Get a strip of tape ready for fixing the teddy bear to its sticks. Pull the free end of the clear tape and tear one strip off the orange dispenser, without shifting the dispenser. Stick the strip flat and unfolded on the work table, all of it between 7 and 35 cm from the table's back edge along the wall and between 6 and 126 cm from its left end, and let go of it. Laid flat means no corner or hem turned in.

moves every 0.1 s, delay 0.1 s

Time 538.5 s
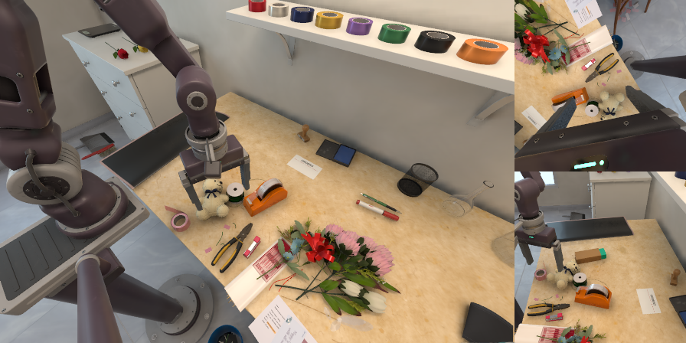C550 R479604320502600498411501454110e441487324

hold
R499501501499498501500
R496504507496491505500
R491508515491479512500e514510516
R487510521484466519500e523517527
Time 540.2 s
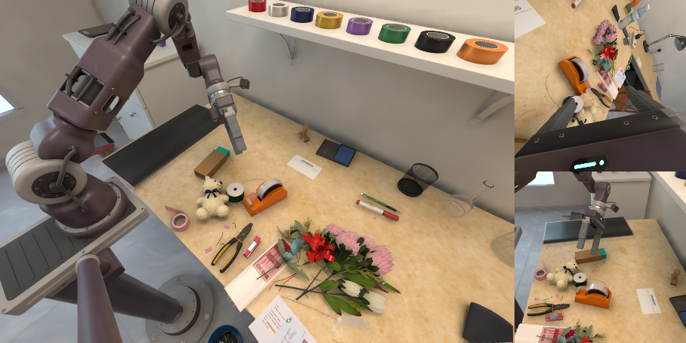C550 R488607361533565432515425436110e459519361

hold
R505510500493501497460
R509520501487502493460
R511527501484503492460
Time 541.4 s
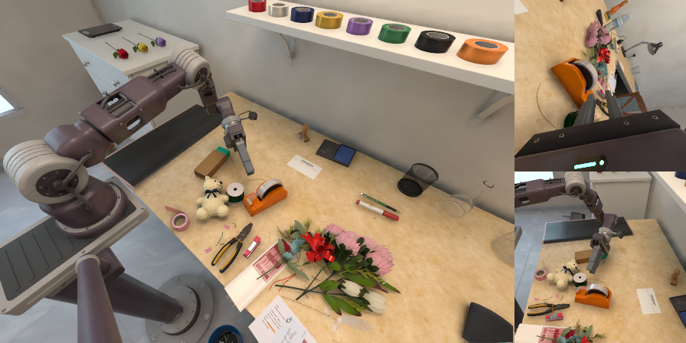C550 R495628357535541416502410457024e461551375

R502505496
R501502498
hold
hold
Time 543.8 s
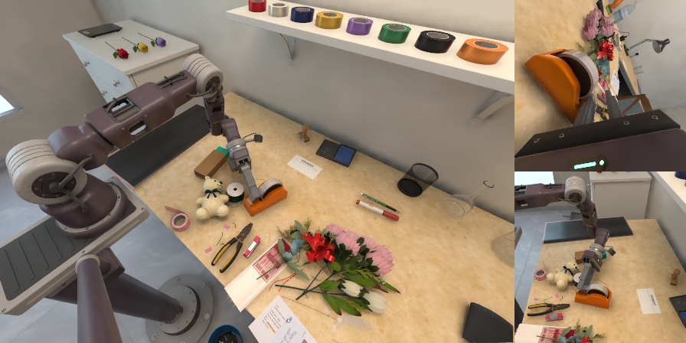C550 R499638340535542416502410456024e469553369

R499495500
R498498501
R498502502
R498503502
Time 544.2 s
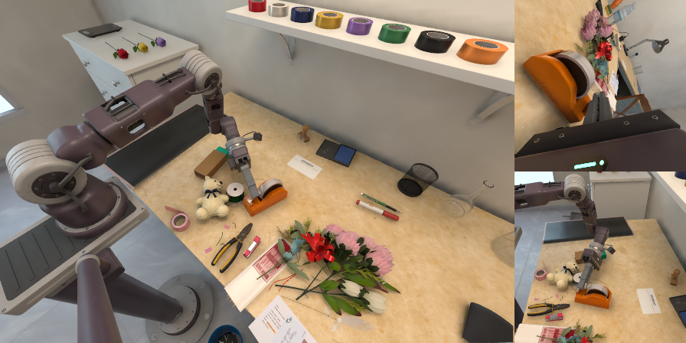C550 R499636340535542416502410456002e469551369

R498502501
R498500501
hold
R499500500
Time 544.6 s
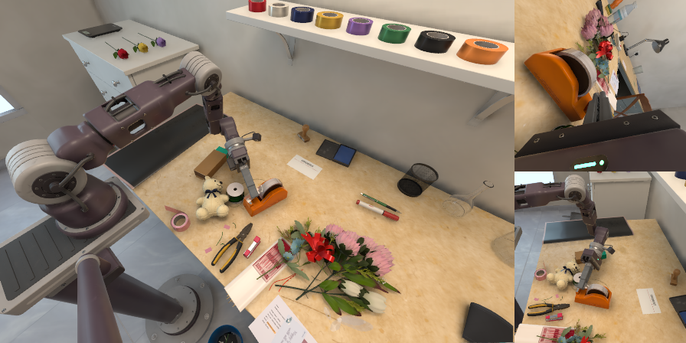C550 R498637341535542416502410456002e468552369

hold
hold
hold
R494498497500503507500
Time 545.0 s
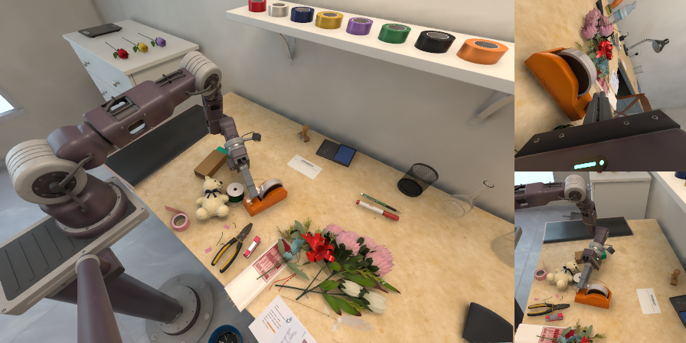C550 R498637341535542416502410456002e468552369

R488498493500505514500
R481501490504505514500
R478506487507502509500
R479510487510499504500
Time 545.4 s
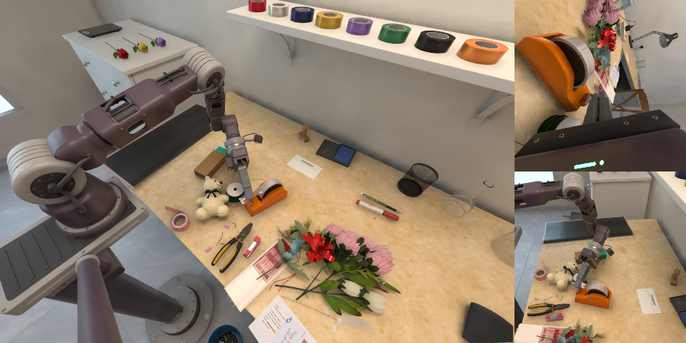C550 R493637338525548416513412453002e471549366

R482513488511496502500
R486515490512494501500
R489516492512492500500
R493517495511491500500
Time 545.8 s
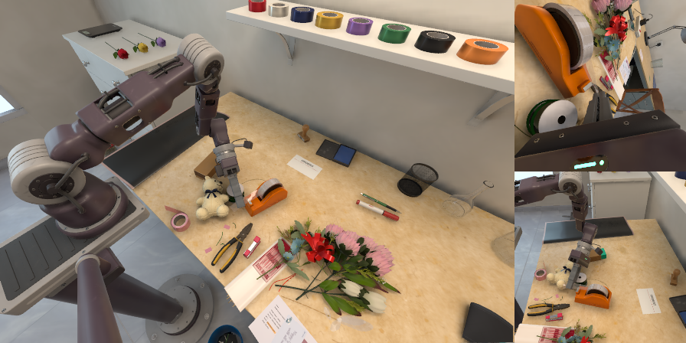C550 R487642334529560426518420442002e472542363

R496516498511491500500
R498514499510492500500
R499512500510493499500
R501510500509493498500
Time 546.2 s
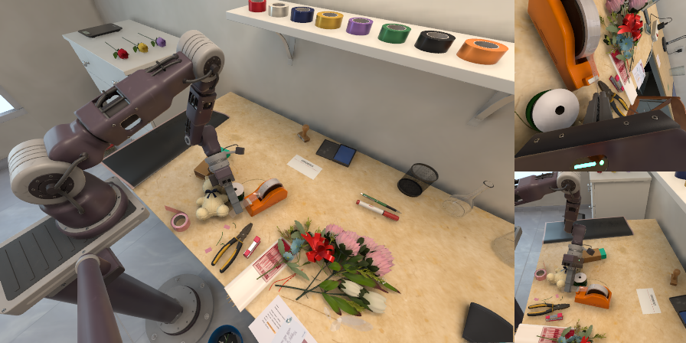C550 R485647333538569438524428435002e472540362

R502509501509493496500
R503508501508493496500
R503507501507493496500
R503507500503491499500
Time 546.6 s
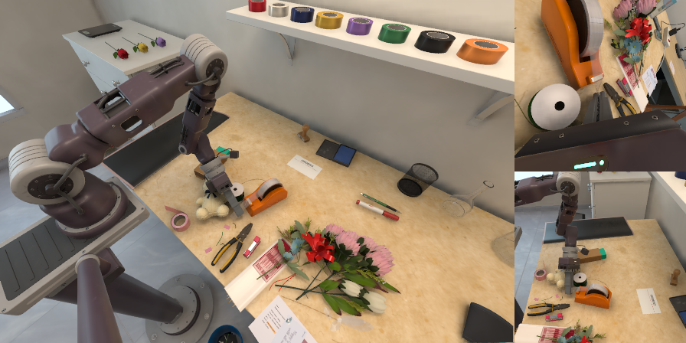C550 R486651333546573450527435429002e474541360

R502506500499489501500
R501505498495489504500
R499504498494492507500
R498503497494494508500
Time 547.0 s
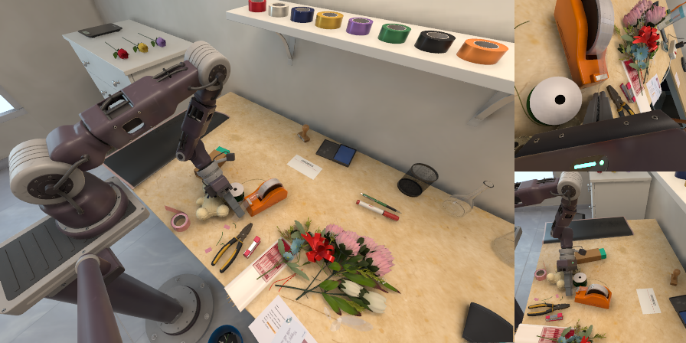C550 R487653333550574455539434436002e475544360

R498502498495495508500
hold
hold
R500495500498506500500e498496500
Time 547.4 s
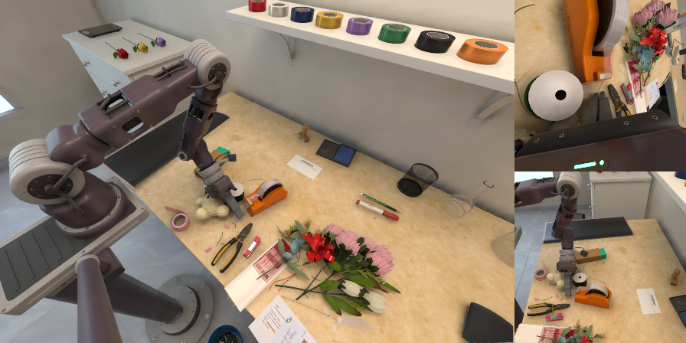C550 R486653332547575454546434440002e475543360

R499490500496512499500
R498487500494515501500
R496487499491513504500
R496487498489511508500
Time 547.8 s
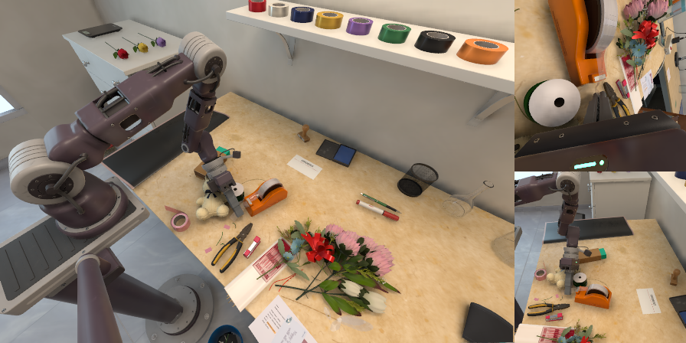C550 R486650332539573444538431438002e473540361

R495487498487510510500
R496487497486509511500
R497487497485507512500
R498486498484503513500
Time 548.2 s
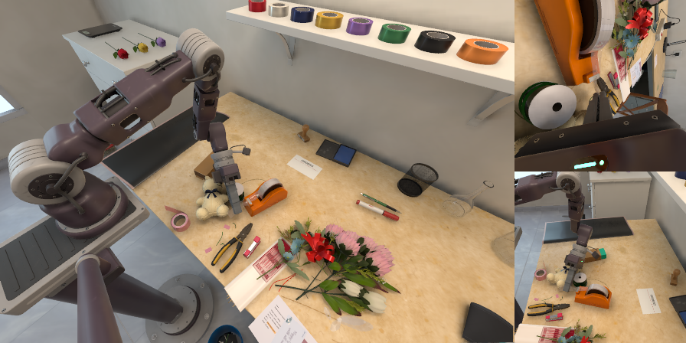C550 R484644331520565427541426446002e473540361

R499484500484500513500
R501482501486499509500
R503479502489499504500
R506473505492500499500
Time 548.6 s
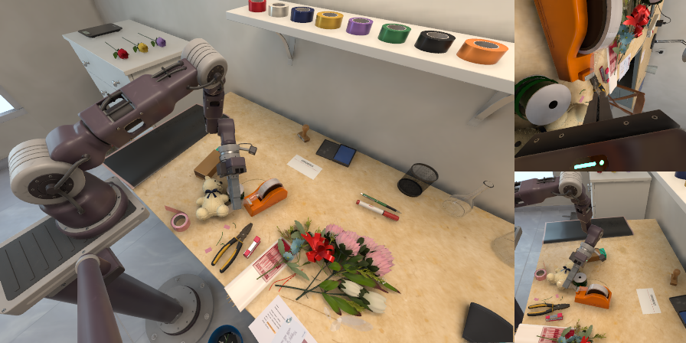C550 R484639331512554417550424458002e473544362

R507470508494501496500
R506478506496501495500
hold
hold
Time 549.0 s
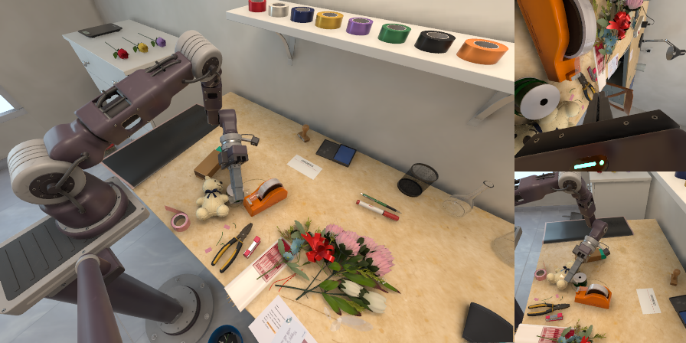C550 R486630334514548413547420463002e471541364

R500500500
hold
R506496510502497498500
R518490528507493494500
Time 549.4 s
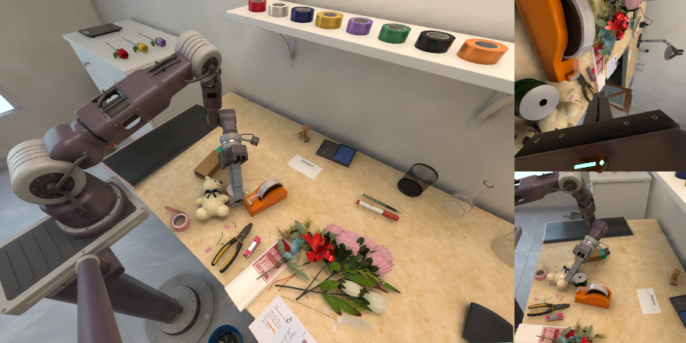C550 R486629334514547413546419464002e470541364

R528486543511489490500
R531485548513487489500
R530487547513487488500
R528490544513487489500e491487502
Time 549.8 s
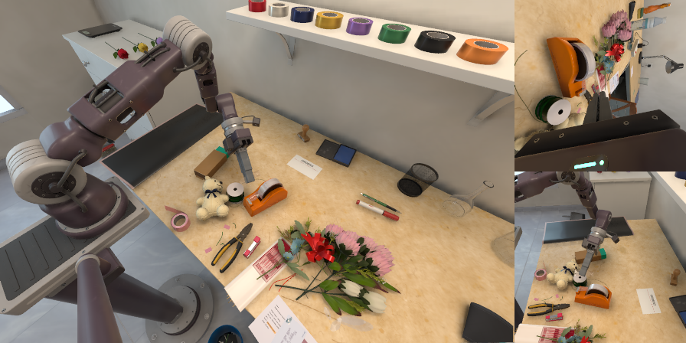C550 R496624349531556423542419459002e466535366

R526493540512487489500e493491501
R523497535512488489500
R521500531512488488500
R519503529512487488500
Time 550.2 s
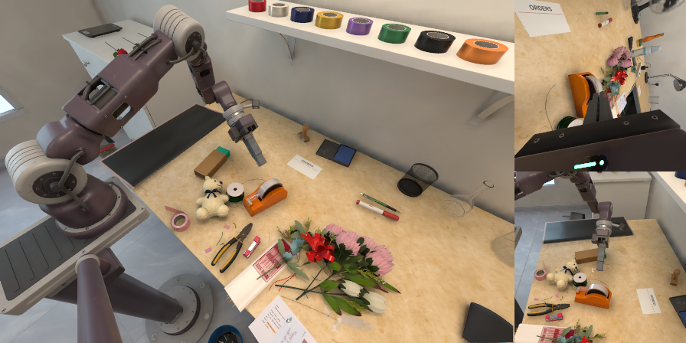C550 R506622363551561439537420452002e463531367

R518505528512487488500
R518507527513487488500
R517509526514486488500
R516511525514486489500
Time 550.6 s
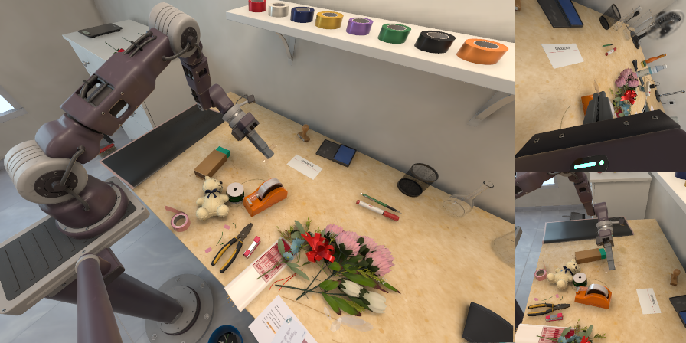C550 R513624374569559458533423446002e461531368

R515512523513486489500
R515513523513487489500
R513515521512488490500e511520501
R512516519512489491500
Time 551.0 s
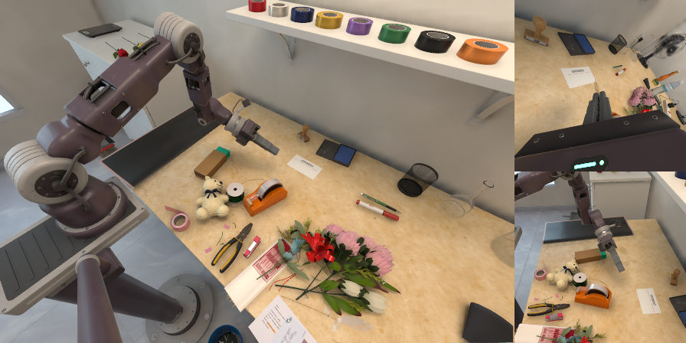C550 R519629384584552483532428438002e462536370

R510517517511489492500
R509518516509490492500
R507519514507492494500
R506520511506494495500
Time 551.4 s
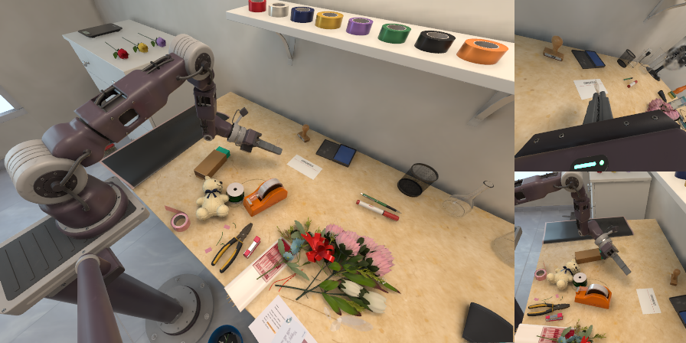C550 R523636390590544499533432434002e466546370

R503521509505496496500
R502524507503498497500
R500526505501499498500
R500528504
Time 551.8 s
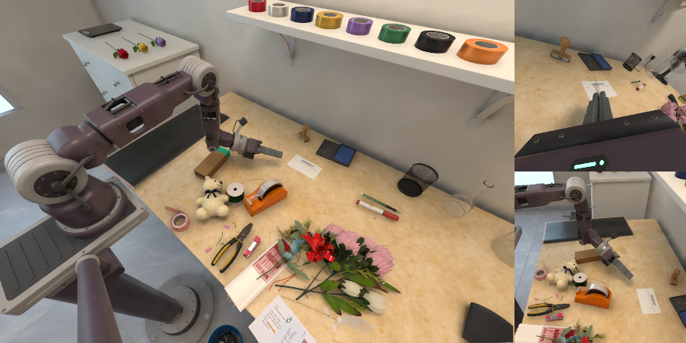C550 R524644393592540504532434432002e466557372

R499525503501500499500
R500519502504501500500
R500511500507503500500
R500505500512505500500
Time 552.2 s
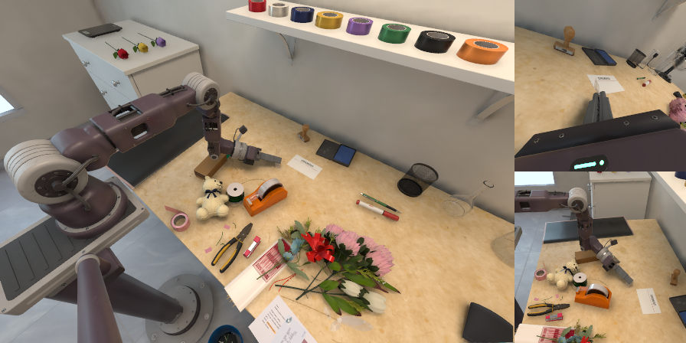C550 R524652394592539505531436430002e465564373

R500502500515506500500e508507493
R500501500518507500500
R501501500520508500500
R500501500520508500500
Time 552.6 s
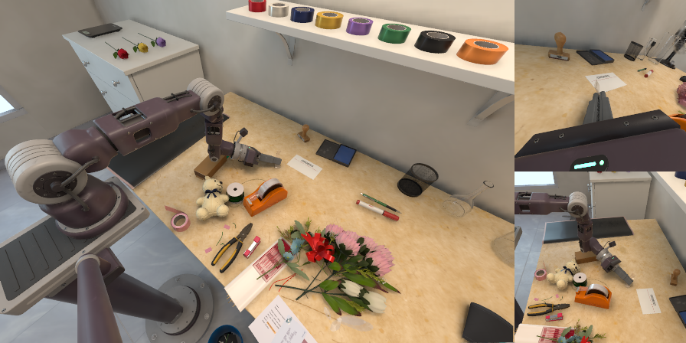C550 R524653394592538505524451416002e468567371

R500501500520508500500
R500501500520507500500
R500501500520507500500
R500502500520507500500
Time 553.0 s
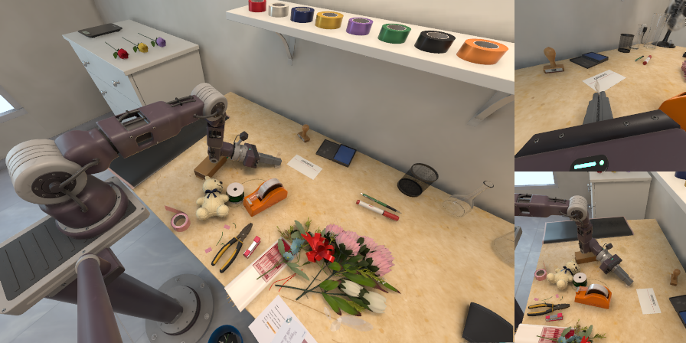C550 R524653393593536504514475404002e470569369

R500503500519507501500
R500503501518506501500
R500503501514505501500
hold
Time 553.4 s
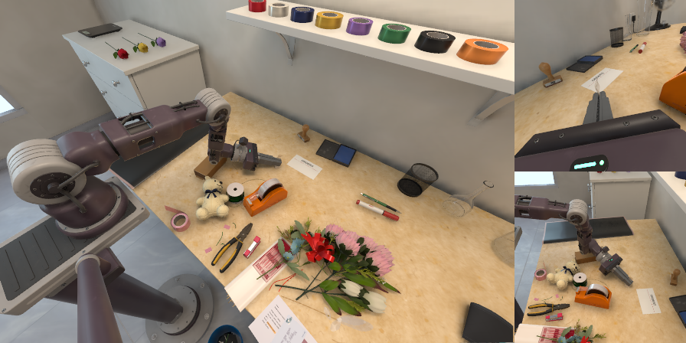C550 R524654393593535504505499400002e472572367

hold
hold
R500501501500499501520
hold
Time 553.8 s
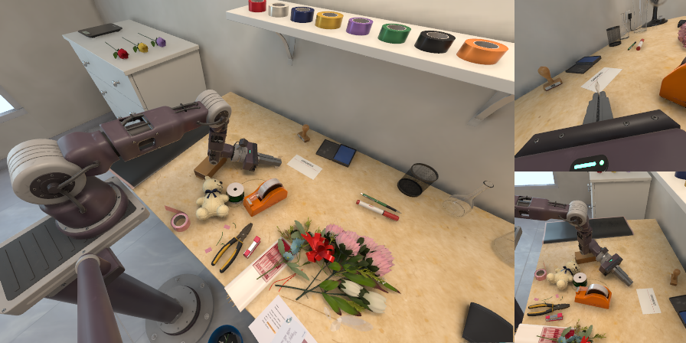C550 R524654393593535504503503400002e472572366

hold
R500501501
hold
hold
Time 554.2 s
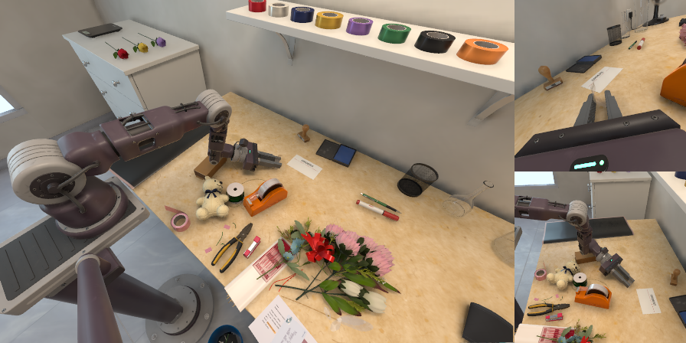C550 R524654393593536505504503400022e473572366

R500500502
R499500506500500501500e501501499
R498500510
R497500513500500502500
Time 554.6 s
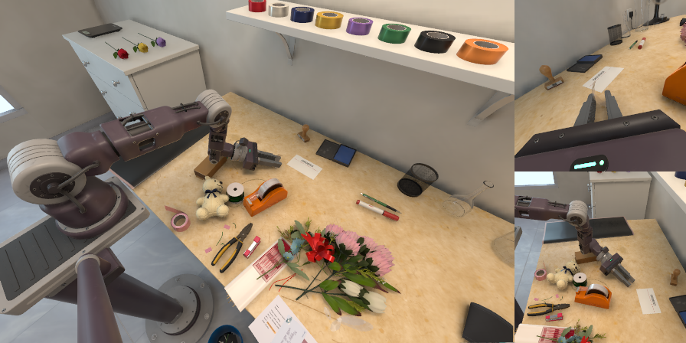C550 R524654395593537504503503400022e472573366

R497500516
R497500519500500502500
R497500520500500502500
R496500520500500503500
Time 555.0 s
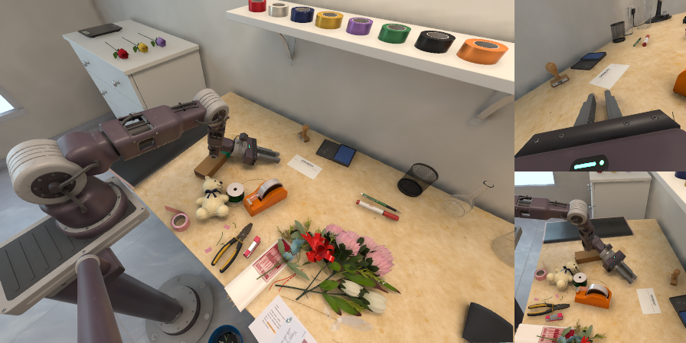C550 R523654401592539504503503400022e471573368

R496500521
R496500520501499502500
R498498518501499503500
R498494515500499506500
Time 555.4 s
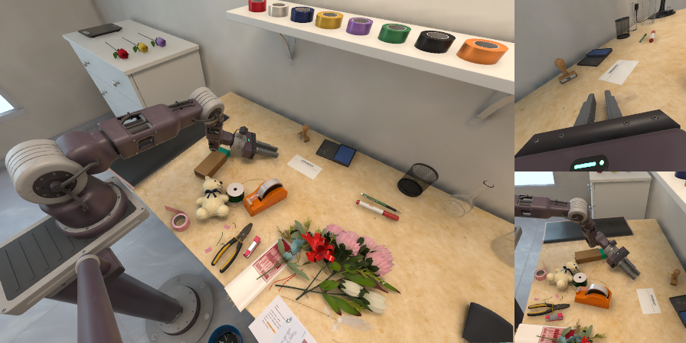C550 R522654408591541504503503400022e467573371

R500490511499500510500
R500487505498500514500
R500487495496500517478e517465485
R499490482494500518500
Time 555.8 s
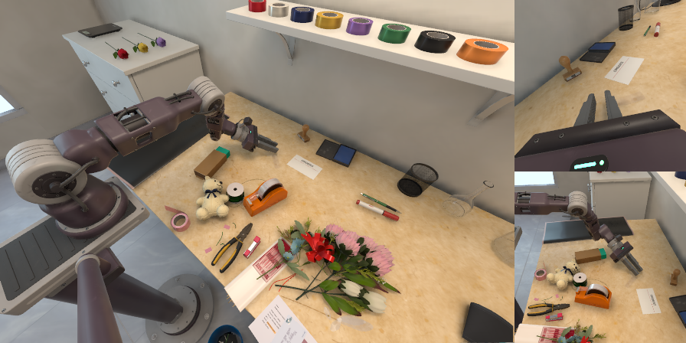C550 R521650412584554504503502400022e468566371

R498493471492500519500
R498495463491500520500
R499496461491501519500
R499497462492501518500
